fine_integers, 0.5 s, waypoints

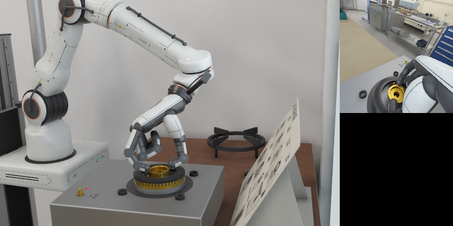R 566 -243 135, 21 -31 -93, -82 -58 1, 26, tips 24 34 156, 24 98 158, 9 64 89, -15 61 79, -31 60 72. Base. Camera 950 -1118 514, -36 90 -24, 93 36 -4
56552,-24284,13539,25871,-13358,4944,2623,2376,3365,15637,2404,9818,15808,909,6418,8884,-1469,6056,7942,-3124,5951,7239,0,0,0

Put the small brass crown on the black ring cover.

56556,-24280,13595,25876,-13356,4947,2978,2066,3087,16164,2388,10097,15806,914,6323,8965,-1419,6031,7940,-3060,5944,7255,8,-9,-9
